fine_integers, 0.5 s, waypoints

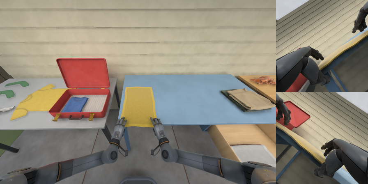R 484 -124 822, 73 14 -66, 65 13 75, 64, tips 17 11 124, 29 101 125, 6 81 125, -16 80 121. L 480 108 820, 74 -13 -66, -65 10 -75, 67, tips 17 -12 124, 27 -86 125, 6 -104 125, -15 -78 121. Base. Head 0 43. Camera 133 0 1506, 73 0 -68, 0 -100 0
48402,-12352,82209,15709,19033,8501,6371,1715,1077,12378,2858,10136,12505,560,8059,12459,-1553,7983,12087,48008,10779,81967,-15966,18835,-8606,6664,1705,-1225,12362,2716,-8633,12482,560,-10445,12474,-1541,-7840,12079,0,0,0,-3,7499

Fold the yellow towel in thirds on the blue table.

48782,-12302,82690,15536,18865,8671,5413,1721,1539,12378,2861,10274,12494,560,7095,12457,-1513,7033,12090,48473,10752,82403,-15839,18623,-8885,5843,1712,-1655,12361,2676,-7707,12483,560,-10420,12473,-1499,-6886,12080,1,0,0,-6,7501
